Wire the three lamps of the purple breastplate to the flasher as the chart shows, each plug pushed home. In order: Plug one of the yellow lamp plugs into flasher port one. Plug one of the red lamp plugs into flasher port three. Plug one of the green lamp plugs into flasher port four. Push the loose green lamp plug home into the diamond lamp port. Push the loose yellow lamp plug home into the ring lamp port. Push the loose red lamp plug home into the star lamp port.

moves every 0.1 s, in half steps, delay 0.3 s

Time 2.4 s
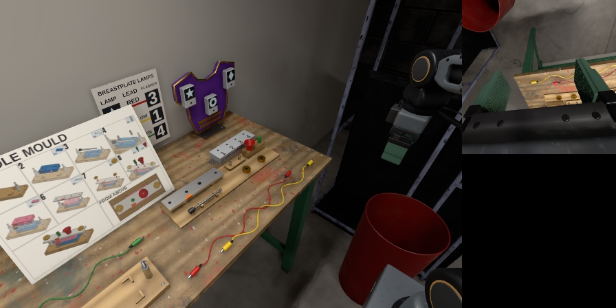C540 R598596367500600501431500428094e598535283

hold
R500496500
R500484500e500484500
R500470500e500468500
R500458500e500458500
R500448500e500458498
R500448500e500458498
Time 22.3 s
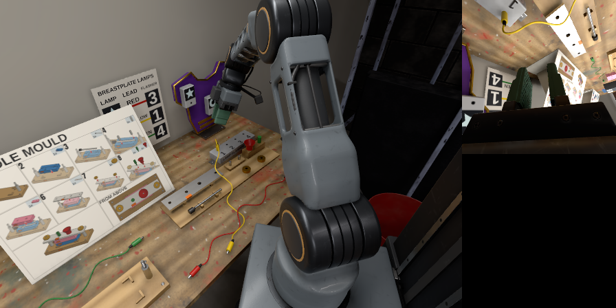C540 R485603416468594486525494403025e522519347

R467460399502522484500
R465462397502522484500
R465460397502522482500
R467458401500520482500
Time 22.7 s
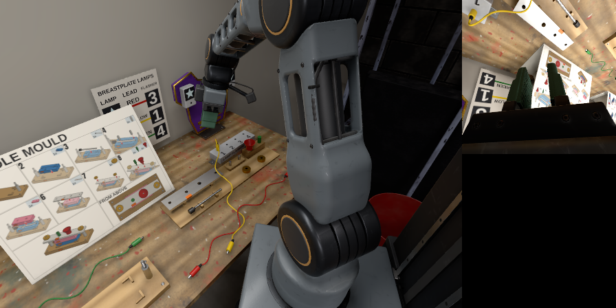C540 R479594395478597493507494400025e523510326

R470458405500520484500
R473458414502520486500
R477462428502518486500
R481464443502514488500
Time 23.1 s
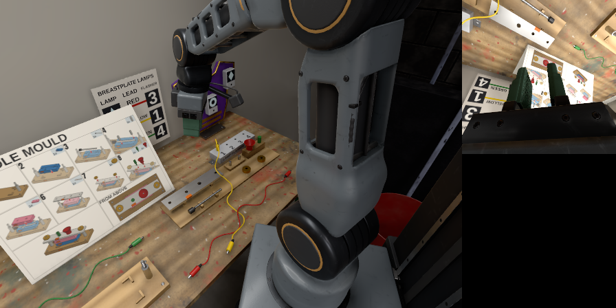C540 R472585373489599498491497400025e528507311

R485470458499510492500
R490476468499506496500
R494488483
hold
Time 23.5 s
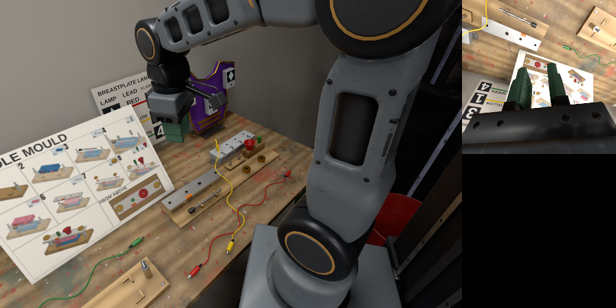C540 R468577358498600501478500402025e532506306

hold
hold
hold
B500500499
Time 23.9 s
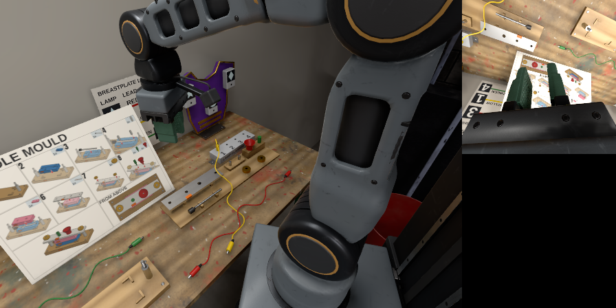C540 R467575355499600500476500403025e533506306

B494500498
B483500495
R504498499 B471500491
B460500487
B451501485
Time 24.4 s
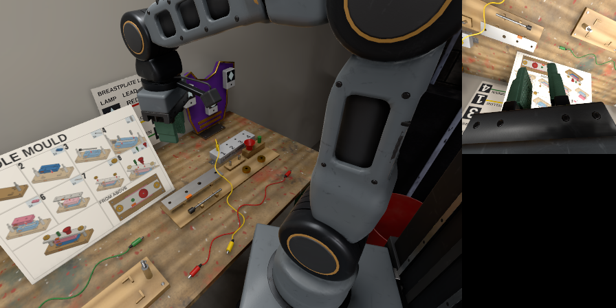C540 R469575355500600500476500403025e536506305

B444501482
B438501482
B435501481
B434501480
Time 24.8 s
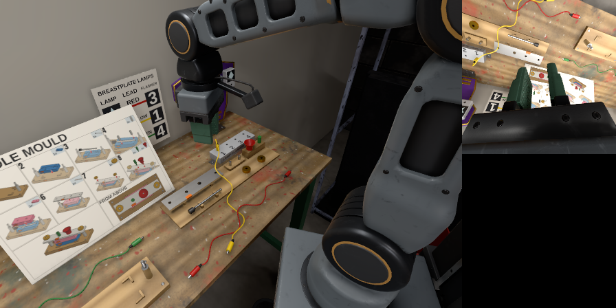C540 R495575353499600500471500404025e555506300

B436501480
B440501482
R498500500 B446501484
R498500500500500498500 B455501487
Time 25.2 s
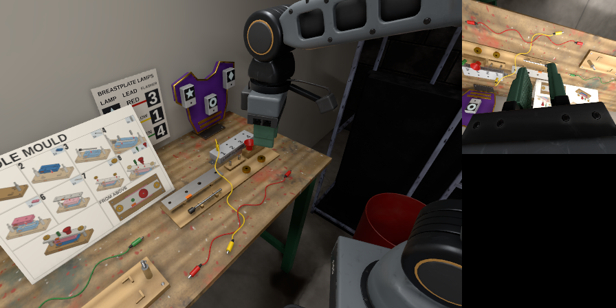C540 R522575349499600500466500406025e582506292

B465501490
R496502501 B476500494
B488500498
B499500496
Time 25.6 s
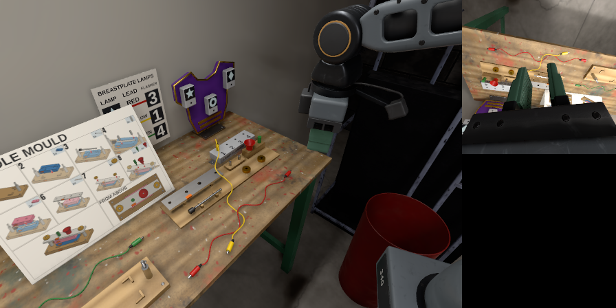C540 R544575344500600500462500408025e601506286

B508500487
B516500474
R500500502 B523499460
B529499449
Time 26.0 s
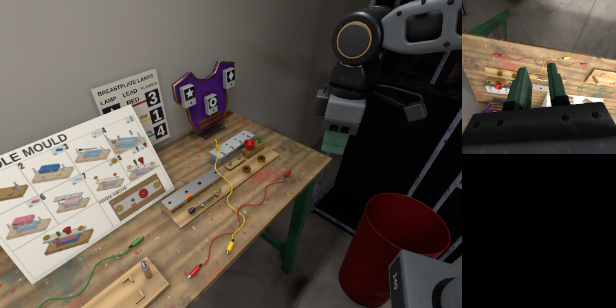C540 R546575345500600500460500408025e603506286

B535498441
R500500502 B539498434
R500500502500502500500 B543497427
B545497424
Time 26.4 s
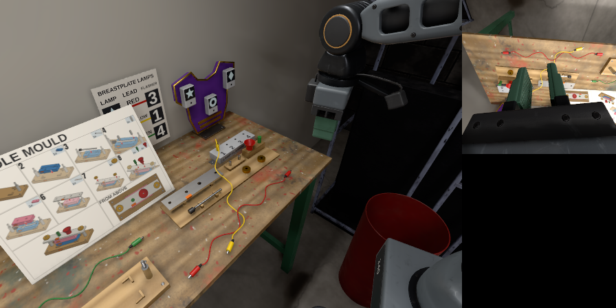C540 R546575360500600500448500415025e593506293

B546497422
B546497423
B545497424
B542497429
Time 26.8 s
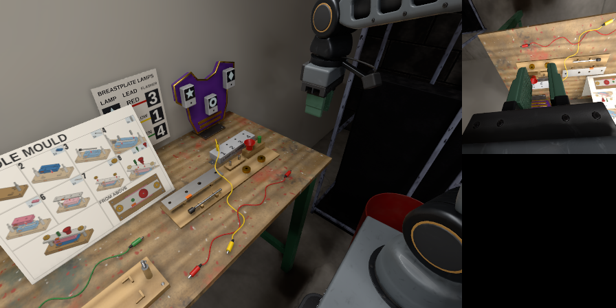C540 R549575384500600500430500429025e581506307

B538497436
B533498445
B528498455
B522499465
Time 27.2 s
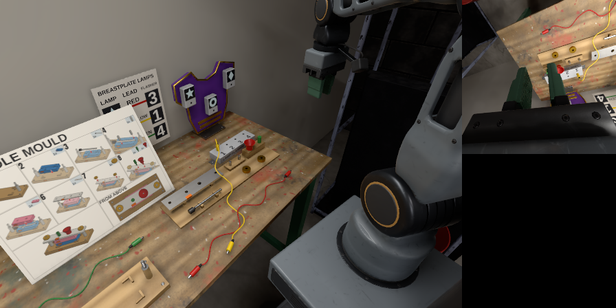C540 R557575405500600500416500446025e572506324

B515499477
B507499489
R498500498500498500500
hold
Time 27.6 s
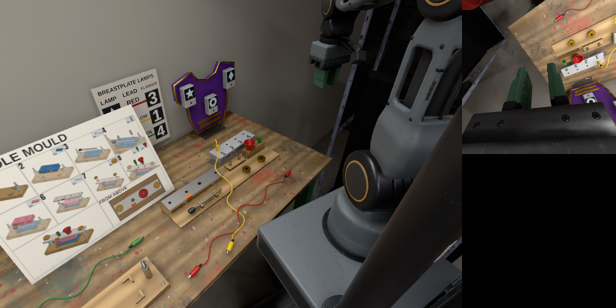C540 R563575416500600500410500456025e569506333

hold
hold
hold
R491508491498502500500 B500500500
